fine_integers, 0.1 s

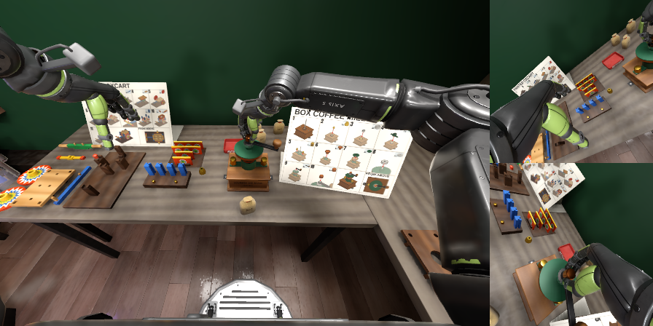R 544 -11 219, 0 -1 -100, 83 55 -1, 16, tips 16 31 124, 23 62 125, 5 61 125, -10 41 57, -21 40 52. L 431 298 328, 0 0 -100, -100 0 0, 96, tips 15 12 123, 21 -106 124, 4 -106 125, -13 -107 122, -28 -104 102. Base. Head 0 47. Camera 102 1 559, 69 0 -73, 0 -100 0
54410,-1097,21894,14858,27663,-179,1574,1621,3069,12403,2349,6163,12510,531,6123,12471,-965,4100,5694,-2109,3989,5182,43142,29848,32813,22210,-22193,-16,9600,1506,1198,12309,2108,-10565,12424,400,-10619,12530,-1253,-10691,12154,-2813,-10437,10222,0,0,0,43,8127

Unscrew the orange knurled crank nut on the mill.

54550,-1077,21868,13639,28246,-18,116,1568,3564,12304,2298,5907,12458,531,5920,12419,-974,4117,5665,-2110,4088,5109,43148,29854,32809,22218,-22200,-34,9600,1506,1198,12309,2108,-10564,12424,400,-10618,12530,-1253,-10691,12154,-2813,-10437,10222,-9,9,0,40,8126
